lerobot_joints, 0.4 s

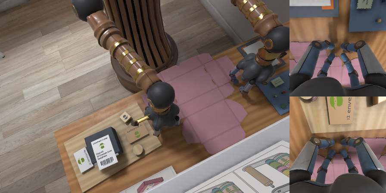R joints 15 21 -29 73 8 -87 -122, 703 -186 826, 8 0 -100, -70 71 -6, 36, tips 0 -28 179, 27 0 179, 0 28 179, -27 0 179. L joints 9 19 -14 74 4 -88 -131, 703 229 828, 8 0 -100, 71 70 6, 35, tips 0 28 179, 28 0 178, 0 -27 179, -28 0 179. Torso joints 569. Base. Camera 837 -270 1601, -33 8 -94, 42 91 -7
{"right_j1.pos": 14.6, "right_j2.pos": 20.5, "right_j3.pos": -28.7, "right_j4.pos": 73.5, "right_j5.pos": 8.4, "right_j6.pos": -87.0, "right_j7.pos": -122.0, "right_grip.pos": 18, "right_thumb_x.pos": 0.0, "right_thumb_y.pos": -27.7, "right_thumb_z.pos": 178.9, "right_index_x.pos": 27.1, "right_index_y.pos": 0.0, "right_index_z.pos": 178.8, "right_middle_x.pos": 0.0, "right_middle_y.pos": 27.6, "right_middle_z.pos": 178.7, "right_ring_x.pos": -27.3, "right_ring_y.pos": 0.0, "right_ring_z.pos": 178.5, "left_j1.pos": 8.8, "left_j2.pos": 18.8, "left_j3.pos": -14.0, "left_j4.pos": 74.3, "left_j5.pos": 4.0, "left_j6.pos": -87.5, "left_j7.pos": -130.6, "left_grip.pos": 18, "left_thumb_x.pos": 0.0, "left_thumb_y.pos": 27.6, "left_thumb_z.pos": 178.7, "left_index_x.pos": 27.8, "left_index_y.pos": 0.2, "left_index_z.pos": 178.5, "left_middle_x.pos": 0.0, "left_middle_y.pos": -27.5, "left_middle_z.pos": 178.9, "left_ring_x.pos": -27.6, "left_ring_y.pos": 0.3, "left_ring_z.pos": 178.6, "t1.pos": 568.9, "forward.pos": 0.0, "left.pos": 0.0, "turn_left.pos": 0.0}

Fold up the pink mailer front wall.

{"right_j1.pos": 14.5, "right_j2.pos": 20.4, "right_j3.pos": -28.7, "right_j4.pos": 72.0, "right_j5.pos": 8.3, "right_j6.pos": -85.0, "right_j7.pos": -122.2, "right_grip.pos": 18, "right_thumb_x.pos": 0.0, "right_thumb_y.pos": -28.1, "right_thumb_z.pos": 179.2, "right_index_x.pos": 28.4, "right_index_y.pos": -0.3, "right_index_z.pos": 179.3, "right_middle_x.pos": 0.0, "right_middle_y.pos": 27.3, "right_middle_z.pos": 178.9, "right_ring_x.pos": -28.2, "right_ring_y.pos": 0.0, "right_ring_z.pos": 178.9, "left_j1.pos": 8.9, "left_j2.pos": 18.6, "left_j3.pos": -14.0, "left_j4.pos": 72.9, "left_j5.pos": 4.0, "left_j6.pos": -85.5, "left_j7.pos": -130.7, "left_grip.pos": 18, "left_thumb_x.pos": 0.0, "left_thumb_y.pos": 27.5, "left_thumb_z.pos": 178.6, "left_index_x.pos": 27.7, "left_index_y.pos": 0.0, "left_index_z.pos": 178.3, "left_middle_x.pos": 0.0, "left_middle_y.pos": -27.8, "left_middle_z.pos": 178.3, "left_ring_x.pos": -28.2, "left_ring_y.pos": 0.1, "left_ring_z.pos": 178.4, "t1.pos": 568.7, "forward.pos": 0.0, "left.pos": 0.0, "turn_left.pos": 0.0}
